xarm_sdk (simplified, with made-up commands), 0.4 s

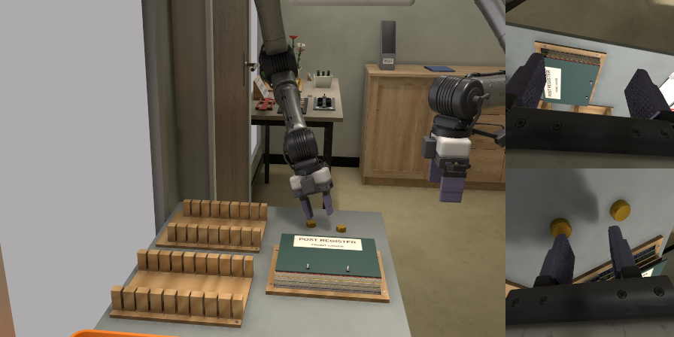R 176 -55 47, 21 29 -93, 15 93 33, 42. L 446 171 227, 0 0 -100, 100 -3 0, 94. Camera 1449 -102 593, -94 -9 -32, -10 100 0
right.set_servo_cartesian([176.0, -55.5, 46.6, 160.7, 8.8, 167.7])
right.set_gripper_position(383)
left.set_servo_cartesian([445.8, 171.2, 226.5, -179.8, 0.0, 88.5])
left.set_gripper_position(850)

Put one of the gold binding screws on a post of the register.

right.set_servo_cartesian([168.3, -68.2, 40.9, 175.4, 2.4, 177.3])
left.set_servo_cartesian([445.7, 170.8, 226.5, -179.8, 0.1, 88.5])
